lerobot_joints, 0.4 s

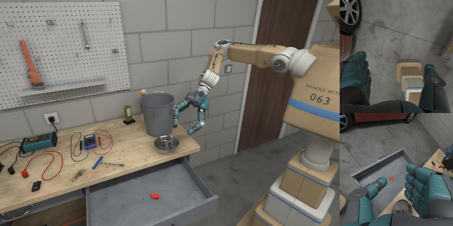R joints -16 93 125 51 -35 102, 508 -438 412, 73 9 -68, 46 -79 40, 52, tips 0 -40 180, 43 37 183, 14 37 183, -14 37 183, -43 37 183. L joints 54 16 63 18 -115 99, 653 242 339, 0 0 -100, 0 -100 0, 156, tips 0 97 180, 43 -93 183, 14 -93 183, -14 -93 183, -43 -93 183. Torso joints 615. Camera 1025 101 871, -56 -69 -46, -77 64 -3
{"right_j1.pos": -15.6, "right_j2.pos": 93.2, "right_j3.pos": 125.0, "right_j4.pos": 51.4, "right_j5.pos": -35.2, "right_j6.pos": 102.1, "right_grip.pos": 33, "right_thumb_x.pos": 0.0, "right_thumb_y.pos": -40.4, "right_thumb_z.pos": 180.1, "right_index_x.pos": 42.7, "right_index_y.pos": 37.4, "right_index_z.pos": 183.4, "right_middle_x.pos": 14.2, "right_middle_y.pos": 37.4, "right_middle_z.pos": 183.4, "right_ring_x.pos": -14.2, "right_ring_y.pos": 37.4, "right_ring_z.pos": 183.4, "right_little_x.pos": -42.7, "right_little_y.pos": 37.4, "right_little_z.pos": 183.4, "left_j1.pos": 54.1, "left_j2.pos": 15.7, "left_j3.pos": 63.2, "left_j4.pos": 18.1, "left_j5.pos": -115.4, "left_j6.pos": 99.4, "left_grip.pos": 100, "left_thumb_x.pos": 0.0, "left_thumb_y.pos": 96.6, "left_thumb_z.pos": 180.2, "left_index_x.pos": 42.7, "left_index_y.pos": -93.4, "left_index_z.pos": 183.4, "left_middle_x.pos": 14.2, "left_middle_y.pos": -93.4, "left_middle_z.pos": 183.4, "left_ring_x.pos": -14.2, "left_ring_y.pos": -93.4, "left_ring_z.pos": 183.4, "left_little_x.pos": -42.7, "left_little_y.pos": -93.4, "left_little_z.pos": 183.4, "t1.pos": 615.3}

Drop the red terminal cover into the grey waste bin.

{"right_j1.pos": -3.0, "right_j2.pos": 77.0, "right_j3.pos": 121.6, "right_j4.pos": 53.6, "right_j5.pos": -57.7, "right_j6.pos": 102.2, "right_grip.pos": 33, "right_thumb_x.pos": 0.0, "right_thumb_y.pos": -40.5, "right_thumb_z.pos": 180.1, "right_index_x.pos": 42.7, "right_index_y.pos": 37.5, "right_index_z.pos": 183.3, "right_middle_x.pos": 14.2, "right_middle_y.pos": 37.5, "right_middle_z.pos": 183.3, "right_ring_x.pos": -14.2, "right_ring_y.pos": 37.5, "right_ring_z.pos": 183.3, "right_little_x.pos": -42.7, "right_little_y.pos": 37.5, "right_little_z.pos": 183.3, "left_j1.pos": 54.1, "left_j2.pos": 15.7, "left_j3.pos": 63.3, "left_j4.pos": 18.1, "left_j5.pos": -115.4, "left_j6.pos": 99.4, "left_grip.pos": 100, "left_thumb_x.pos": 0.0, "left_thumb_y.pos": 96.6, "left_thumb_z.pos": 180.2, "left_index_x.pos": 42.7, "left_index_y.pos": -93.4, "left_index_z.pos": 183.4, "left_middle_x.pos": 14.2, "left_middle_y.pos": -93.4, "left_middle_z.pos": 183.4, "left_ring_x.pos": -14.2, "left_ring_y.pos": -93.4, "left_ring_z.pos": 183.4, "left_little_x.pos": -42.7, "left_little_y.pos": -93.4, "left_little_z.pos": 183.4, "t1.pos": 615.1}
